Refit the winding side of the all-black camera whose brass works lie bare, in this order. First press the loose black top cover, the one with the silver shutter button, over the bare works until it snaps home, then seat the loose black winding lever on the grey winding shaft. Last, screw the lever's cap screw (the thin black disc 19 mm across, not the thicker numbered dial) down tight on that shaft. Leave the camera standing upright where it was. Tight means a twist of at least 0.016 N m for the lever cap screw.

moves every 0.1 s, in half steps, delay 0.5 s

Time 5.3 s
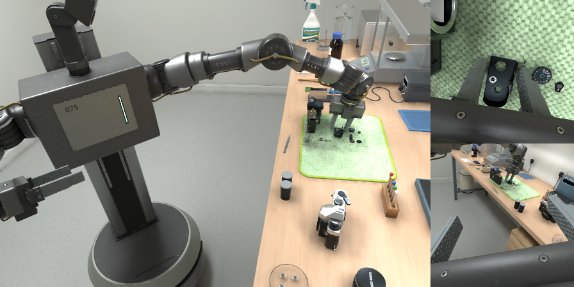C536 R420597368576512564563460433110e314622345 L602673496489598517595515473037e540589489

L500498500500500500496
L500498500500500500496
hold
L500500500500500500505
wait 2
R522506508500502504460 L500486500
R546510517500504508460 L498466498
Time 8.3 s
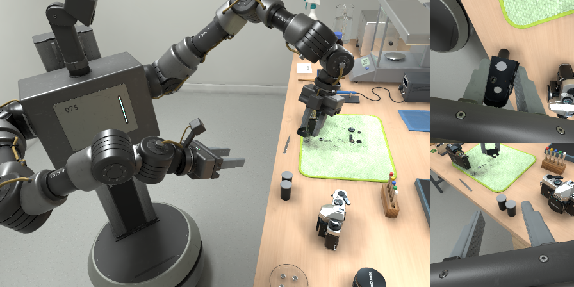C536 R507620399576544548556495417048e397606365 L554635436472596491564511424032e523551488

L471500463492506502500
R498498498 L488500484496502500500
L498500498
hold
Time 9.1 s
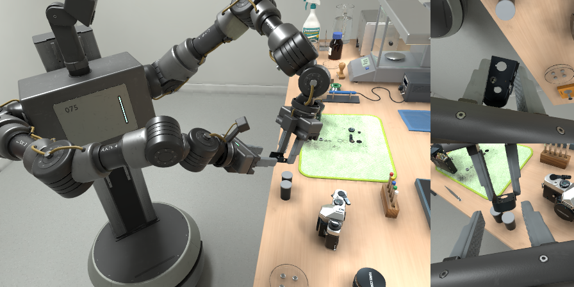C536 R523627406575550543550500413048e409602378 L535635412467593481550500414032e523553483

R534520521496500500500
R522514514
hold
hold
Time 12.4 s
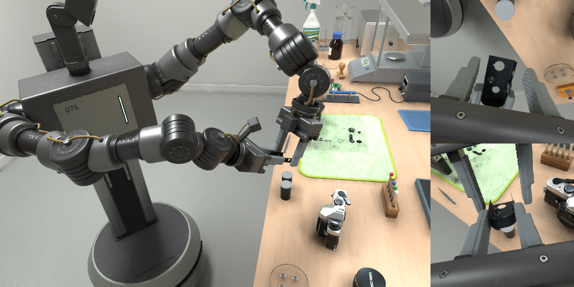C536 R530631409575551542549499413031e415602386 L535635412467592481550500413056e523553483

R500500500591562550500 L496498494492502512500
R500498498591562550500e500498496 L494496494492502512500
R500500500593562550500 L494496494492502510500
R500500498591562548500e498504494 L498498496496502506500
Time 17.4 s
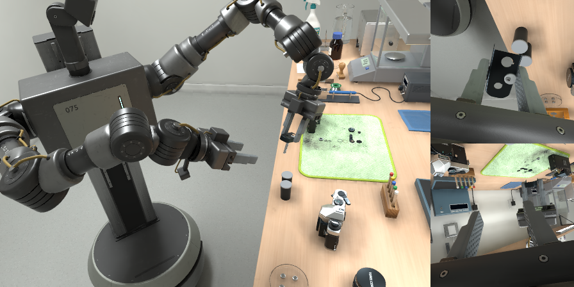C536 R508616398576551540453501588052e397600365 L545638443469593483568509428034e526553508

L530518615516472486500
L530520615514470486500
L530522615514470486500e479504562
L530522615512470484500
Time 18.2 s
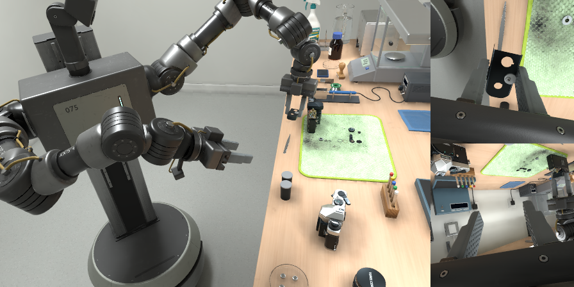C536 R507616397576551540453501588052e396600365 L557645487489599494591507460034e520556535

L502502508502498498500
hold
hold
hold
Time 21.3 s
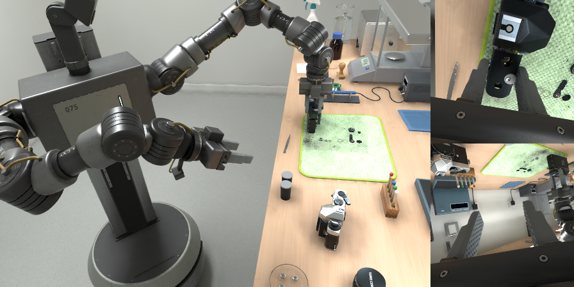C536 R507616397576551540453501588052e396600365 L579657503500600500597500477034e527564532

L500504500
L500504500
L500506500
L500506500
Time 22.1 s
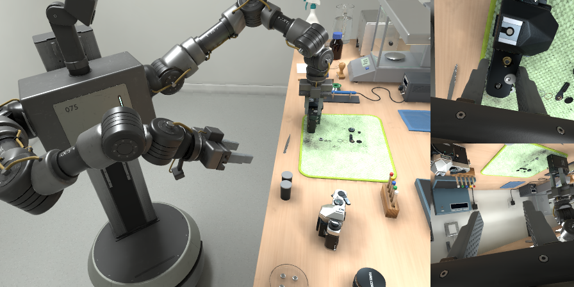C536 R507616397576551540453501588052e396600365 L578658503499600500597501477034e527565532

L498500500
hold
hold
L500504500
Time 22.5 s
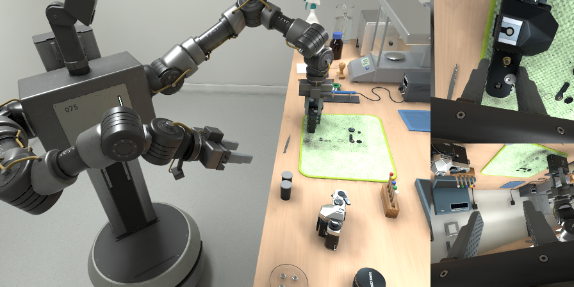C536 R507616397576551540453501588052e396600365 L578658503499600500597501477034e527565532

L500506500
L500508500
L500512500
L500514500500500500500
L500516500
L500520500
hold
L502502500
L500502500
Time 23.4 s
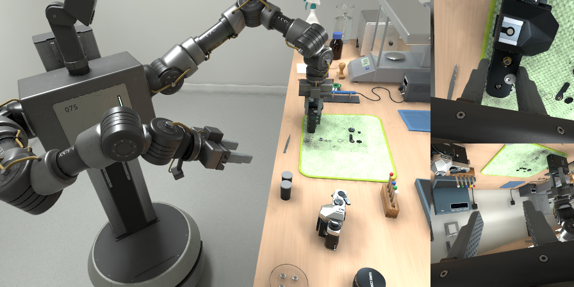C536 R507616397576551540453501588052e396600365 L578658503500600500597500477034e527565532

hold
L500502500
hold
hold
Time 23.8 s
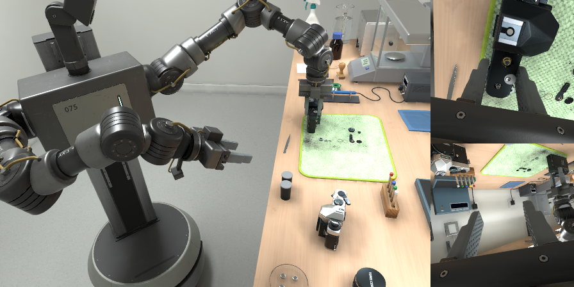C536 R507616397576551540453501588052e396600365 L578659503500600500597500477034e527565532

hold
L500500500500500500512
hold
hold
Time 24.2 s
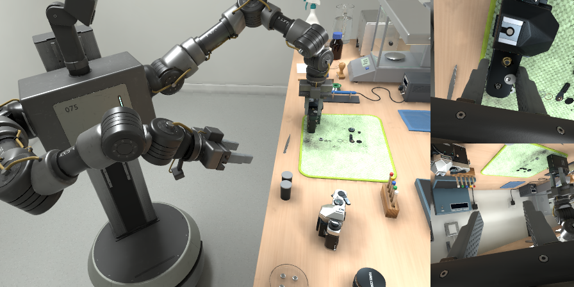C536 R507616397576551540453501588052e396600365 L578659503499600500597501477034e527565532

hold
hold
hold
L498484500
L500468498500504498500
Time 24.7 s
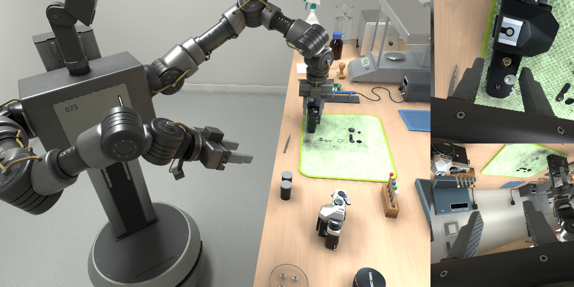C536 R507616397576551540453501588052e396600365 L578659503499600500597501477046e527565532

L512458492498522492500
L524462484498542486500
L537476475498558482500
L545490471498566478481
L549502467500568478500
L549508467502566476500
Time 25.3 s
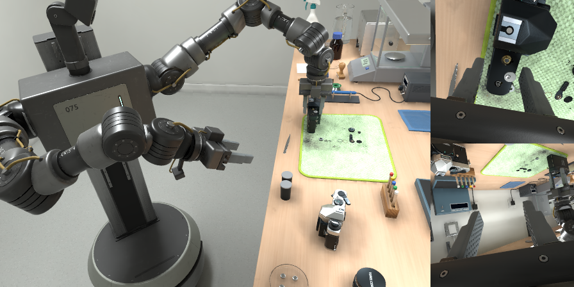C536 R507616397576552540453501588052e396600365 L579655503500600500597500475046e526562532

L547512467505566474500
L547516469505566474500
L545520471509566474500
L543524471511566472500
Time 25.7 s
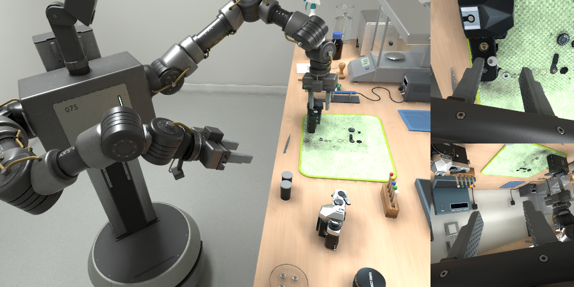C536 R507616397576551540453501588052e396600365 L585651499510599497584490446046e525560530

L541528473513564472500
L537532475515564472500
L532538479517562472500
L526542481517560470500
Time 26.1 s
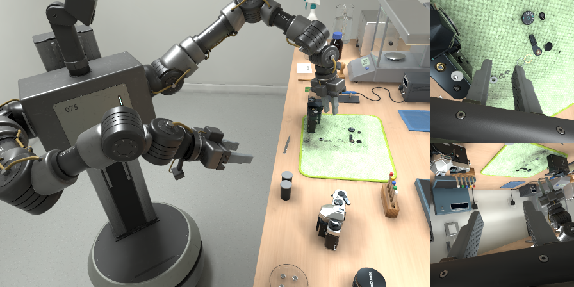C536 R507616397576551540453501588052e396600365 L595654492524597492545481413027e527561526

L518538488515552474500e510514492
L510530492514540480500e508510492
L504516498510522488500
hold
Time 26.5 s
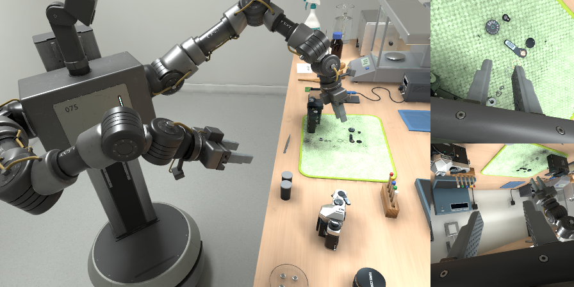C536 R507616397576551540453501588052e396600365 L603659487537592488502486401027e530564524

L500500500500502498500
hold
hold
L510504498
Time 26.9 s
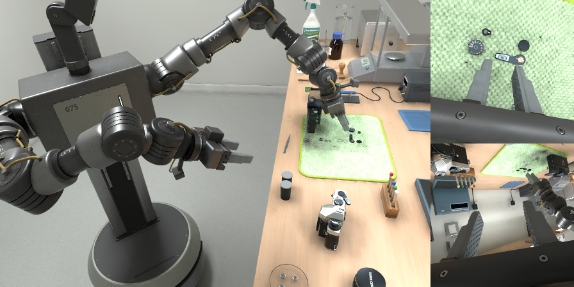C536 R507616397576552540453501588052e396600365 L606666485546587484470499405027e531566522

L520512494500498500500
L526518491
L524520492
L520520494500498500500
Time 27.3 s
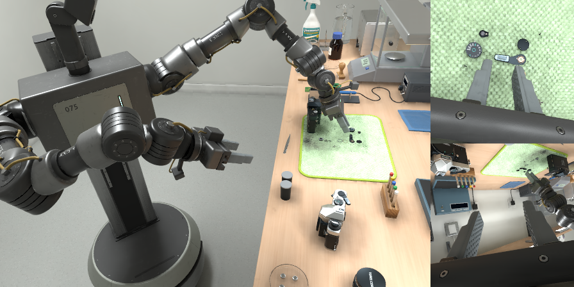C536 R507616397576551540453501588052e396600365 L606667485547587484468500405027e531567522

L514520496
L508518498
L502514498
L500508500
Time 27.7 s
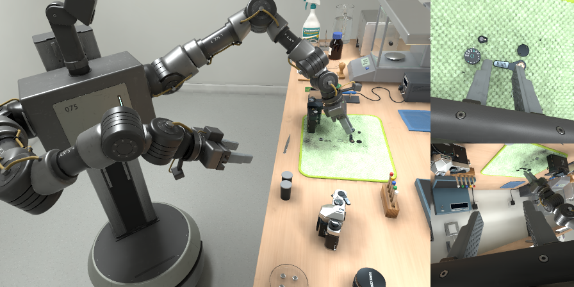C536 R507616397576552540453501588052e396600365 L610669484547587484469500405027e534570520

hold
hold
L500502500500500500497
hold
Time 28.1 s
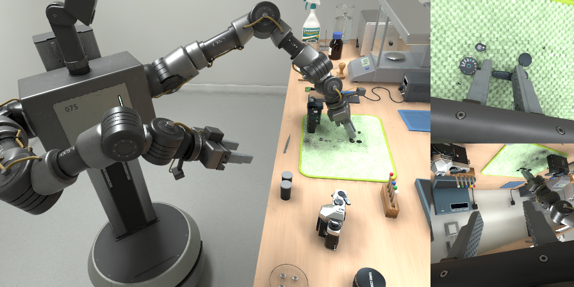C536 R507616397576552540453501588052e396600365 L612673483547587485469500405027e535574518

hold
hold
L500502500500500500495
hold
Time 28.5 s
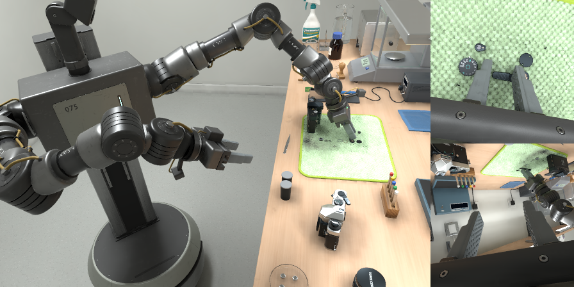C536 R507616397576551540453501588052e396600365 L612673483548587484469500405027e535574518

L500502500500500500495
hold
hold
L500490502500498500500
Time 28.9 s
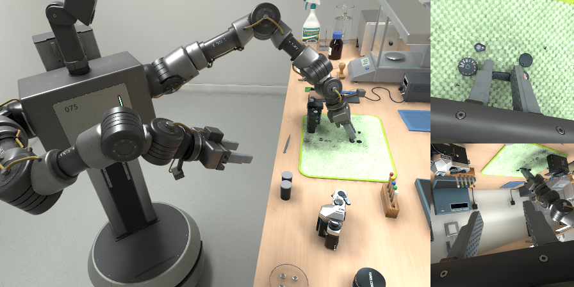C536 R507616397576551540453501588052e396600365 L612673483548586484469499405022e535574518

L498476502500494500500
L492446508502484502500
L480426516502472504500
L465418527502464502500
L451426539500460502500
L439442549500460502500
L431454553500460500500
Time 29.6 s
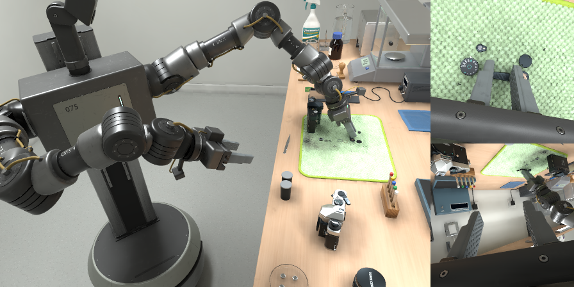C536 R507616397576552540453501588052e396600365 L612670484548587486473499404022e534571518

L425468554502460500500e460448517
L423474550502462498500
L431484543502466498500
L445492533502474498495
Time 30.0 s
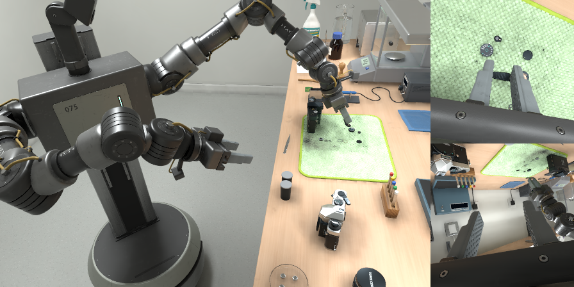C536 R507616397576551540453501588052e396600365 L603656490549587498497499400023e527559521

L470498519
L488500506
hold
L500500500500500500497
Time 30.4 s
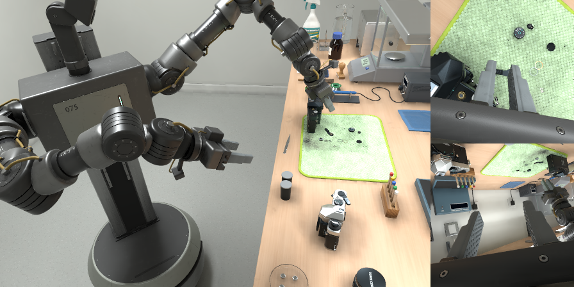C536 R507616397576551540453501588052e396600365 L590650500549587510522499402017e520550525

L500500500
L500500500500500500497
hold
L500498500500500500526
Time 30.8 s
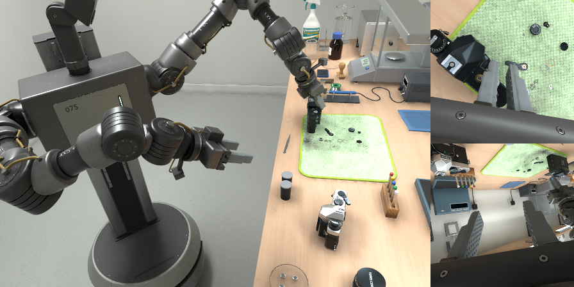C536 R507616397576551540453501588052e396600365 L586650502548586514528500404012e519549525

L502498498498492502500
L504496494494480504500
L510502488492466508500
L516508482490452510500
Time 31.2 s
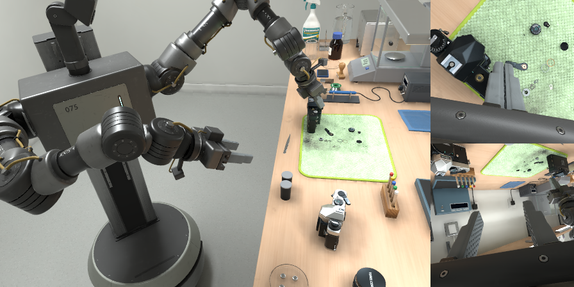C536 R507616397576551540453501588052e396600365 L586650502548586514528500404000e519549525

L518516482490442510500
L516520482490438510500
L514522482490438508500
L514524482492438508500
L514526484496438506500
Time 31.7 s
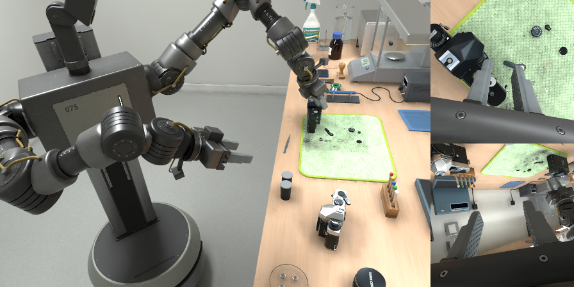C536 R507616397576551540453501588052e396600365 L587650501543589518542498409026e522551520

L512528486500436506500
L510530488502436504500
L506530490502438504500
L504532492504440502500
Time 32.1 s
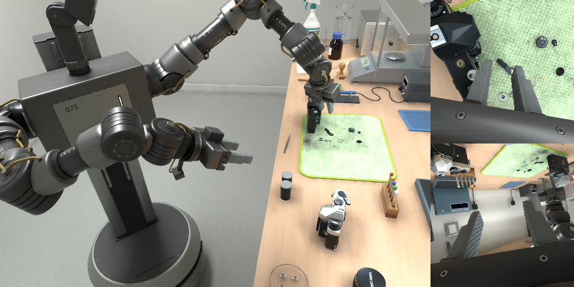C536 R507616397576552540453501588052e396600365 L590654497528592526574496433026e528557509

L502534496508438502500
L500532498510444500500
L498526498508454500500
L498516498506470500500
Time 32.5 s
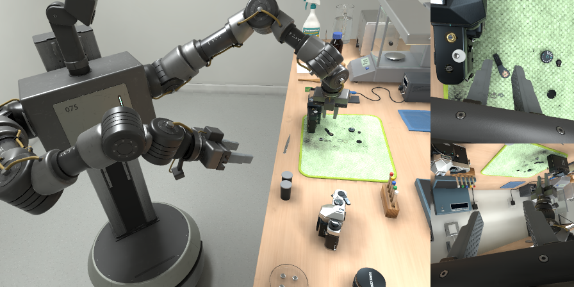C536 R507616397576552540453501588052e396600365 L592659494512593534595499469026e534568495

L498506500502486500500
hold
hold
hold
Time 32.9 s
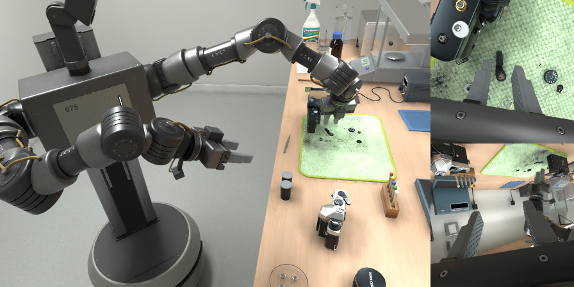C536 R507616397576552540453501588052e396600365 L593666494497591541600500507026e537581482

L498500502500500500497
L496508512
L494516524500498500497
L495524530
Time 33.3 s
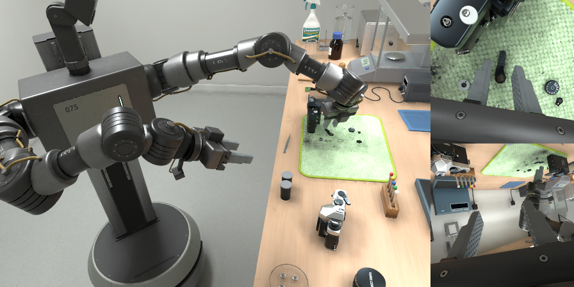C536 R507616397576551540453501588052e396600365 L593667494493591542599500517026e537584480

L497528528
L496526518
L498520508
L498512502
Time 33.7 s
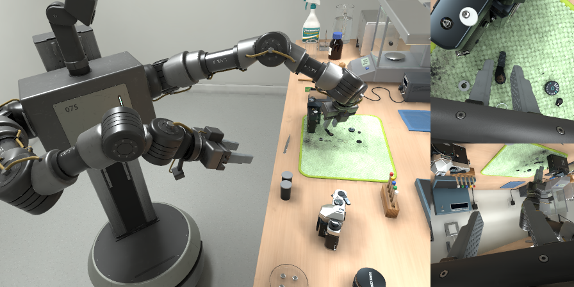C536 R507616397576551540453501588052e396600365 L592668495493591542599500517020e538584482

hold
hold
L500500500500500500497
hold
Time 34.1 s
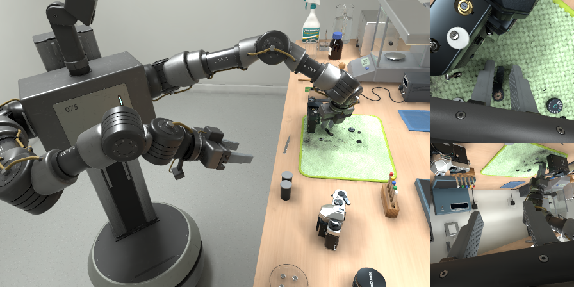C536 R507616397576552540453501588052e396600365 L591673499492591541598500517020e539585485

L500500500500500500497
hold
L500500500500500500497
hold
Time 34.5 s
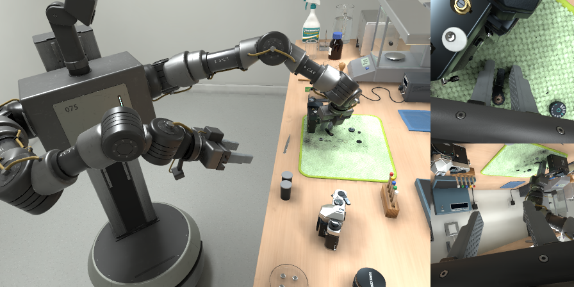C536 R507616397576551540453501588052e396600365 L591674499493591542598500517020e539586486

L500500500500500500497
hold
hold
hold
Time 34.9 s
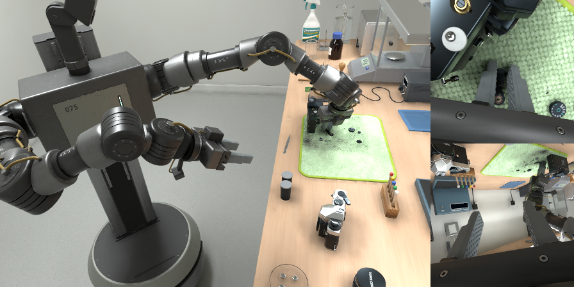C536 R507616397576551540453501588052e396600365 L591674499493591542598500517012e539586486

L498500500500500500497
hold
hold
L500500500
hold
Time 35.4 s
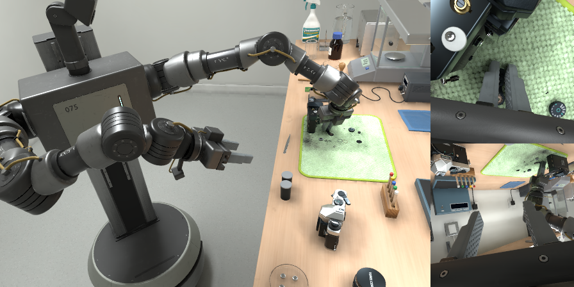C536 R507616397576551540453501588052e396600365 L591674499493591542598500517009e539586485

hold
L500492500
L502486500500502500500
L510480494498512500500
L520480490498526500500
L530484483496536500500
L534490481496540500500
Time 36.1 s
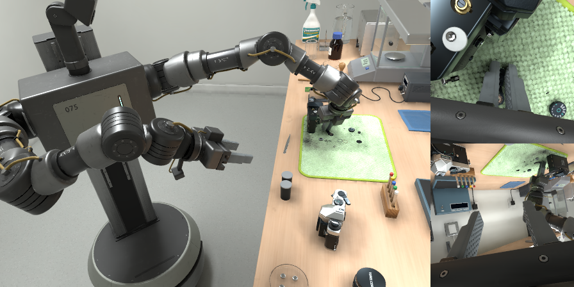C536 R507616397576551540453501588052e396600365 L591674499492591542598500517009e539585485

L538494481496540498500
L538496481498540498500
L538498481500538498500
L538500479500538498500
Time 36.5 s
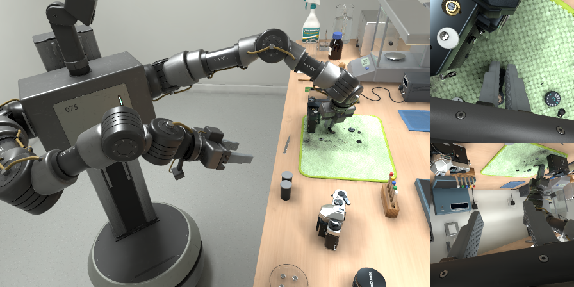C536 R507616397576551540453501588052e396600365 L595670498498591541600501504009e538583485

L538502479500540498500
L538504481500540498500
L534506481502540498500
L534508483504538498500
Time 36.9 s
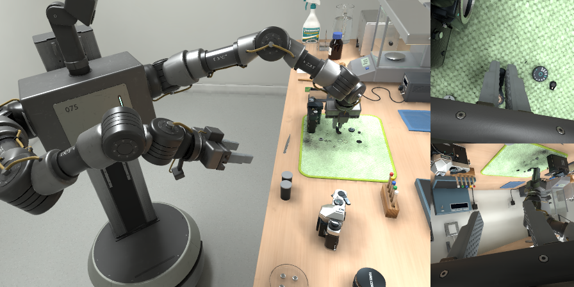C536 R507616397576551540453501588052e396600365 L601670495507592539598500481009e538581485

L528512483504534498500
L524516488504528498500
L512516492502518498500
L506512498500508500511
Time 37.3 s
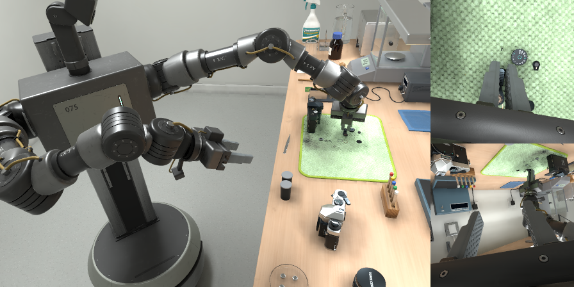C536 R507616397576551540453501588052e396600365 L609670491519592535589499454009e537582483

hold
hold
hold
hold
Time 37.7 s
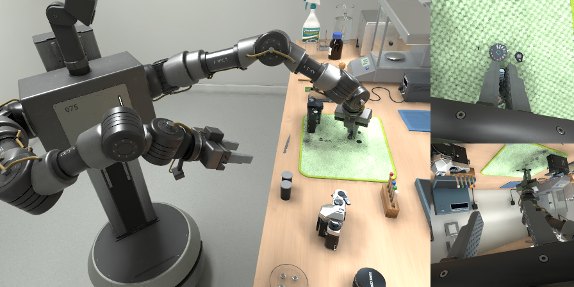C536 R507616397576552540453501588052e396600365 L613673488526590534578500438009e538584482

hold
L498490500
L498480500500504500508
L498472498498520502500
L498472498496540506500
L500474498492556508500
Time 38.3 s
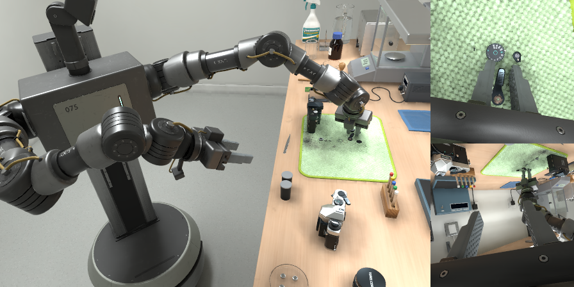C536 R507616397576551540453501588052e396600365 L614674488526591533578500437020e538584482

L498476498492562508500
L496478500492564506500
L492476500494566504500
L490478502494566500500
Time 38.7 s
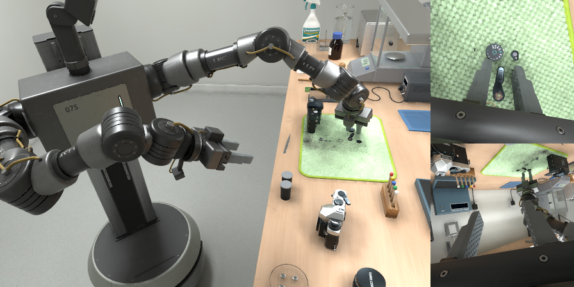C536 R507616397576551540453501588052e396600365 L613670488529591529570500429028e537579485

L488480504496566498500
L486486508496564494500e483468560
L486490508496564492500e483474558
L486498506496564490500e487486558
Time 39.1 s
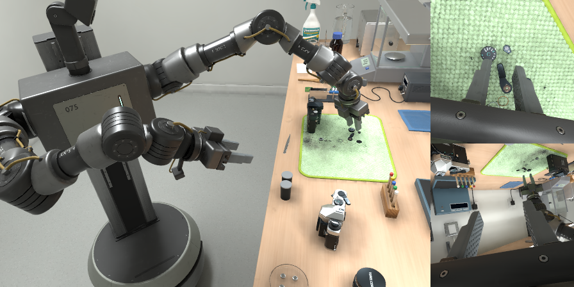C536 R507616397576551540453501588052e396600365 L613666488533594511535499407028e535570498

L488508504498564488500
L490516502498564486500
L494520500498560484500
L498518498498552484500
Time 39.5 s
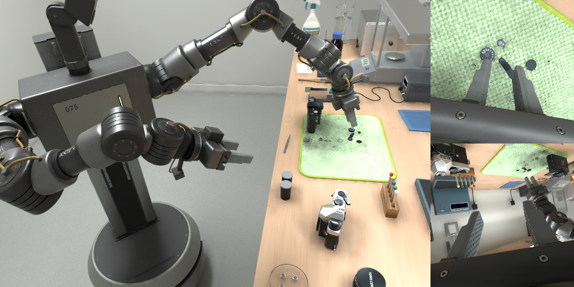C536 R507616397576551540453501588052e396600365 L610663489537593494493496400028e532564509

L498514496498540486500
L500508498498524490500
hold
hold
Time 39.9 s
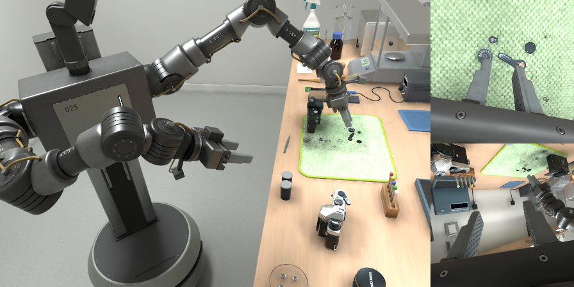C536 R507616397576551540453501588052e396600365 L609665489538589477454497412028e531565519

hold
L508504492
L516510486502502502500
L522516484
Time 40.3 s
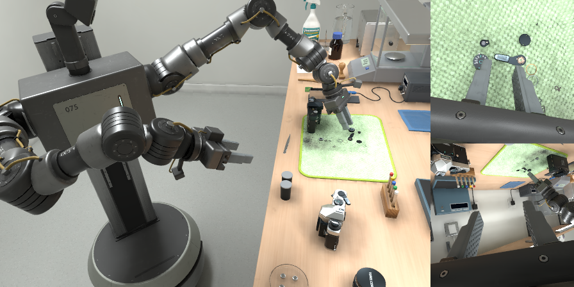C536 R507616397576551540453501588052e396600365 L609667489539586468437500422028e531567523

L520518484
L516520488500502500500
L512520492
L506518496
L502514496
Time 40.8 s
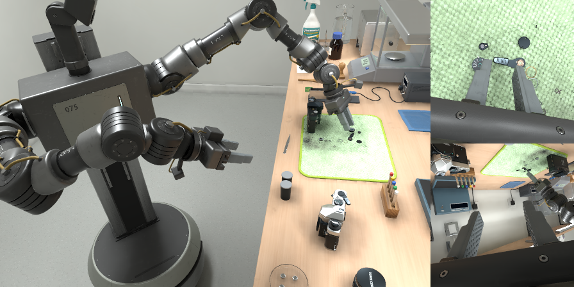C536 R507616397576551540453501588052e396600365 L610668487539587468437500422028e533570521

L500508498
L500502500
L500500500500500500496
hold
